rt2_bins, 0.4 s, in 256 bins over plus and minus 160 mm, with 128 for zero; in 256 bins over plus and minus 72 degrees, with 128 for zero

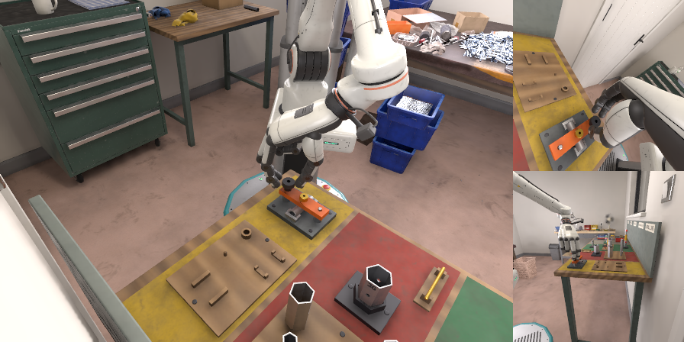R 544 -12 79, -1 0 -100, -4 -100 0, 30, tips 21 41 176, 34 93 178, 9 92 177, -14 59 85, -31 57 78. Base. Camera 1096 -1 556, -76 -12 -64, -17 99 2

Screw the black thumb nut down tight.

0 127 128 128 129 128 204 199 129 128 129 128 127 129 128 127 129 128 127 134 128 128 131 128 128 128
